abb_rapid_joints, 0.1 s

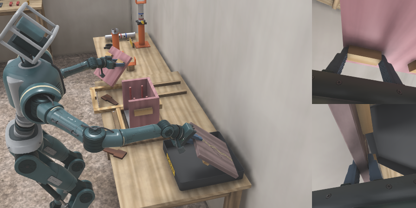R joints 79 60 -86 66 -95 29 105, 684 -469 237, 81 5 -59, -59 16 -79, 18. L joints 5 43 2 100 5 -38 39, 574 489 202, 91 30 -28, -31 95 0, 65. Torso joints 373. Base. Camera 89 -1522 1241, 29 78 -56, 94 -35 0
T_ROB_R: MoveAbsJ [79.1,60.5,-85.8,66.0,-95.4,29.1,104.7], vmax, fine, tool0;
T_ROB_R: g_MoveTo 17.8;
T_ROB_L: MoveAbsJ [4.9,42.8,2.2,100.0,5.3,-38.1,38.9], vmax, fine, tool0;
T_ROB_L: g_MoveTo 64.6;
Set_torso [373.4];
Set_base [0.0,0.0,0.0];

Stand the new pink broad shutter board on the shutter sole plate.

T_ROB_R: MoveAbsJ [79.0,60.9,-85.9,66.6,-96.4,28.0,105.5], vmax, fine, tool0;
T_ROB_R: g_MoveTo 0.0;
T_ROB_L: MoveAbsJ [5.0,42.8,2.1,100.2,4.7,-38.4,38.6], vmax, fine, tool0;
T_ROB_L: g_MoveTo 54.7;
Set_base [-23.1,-20.9,5.2];
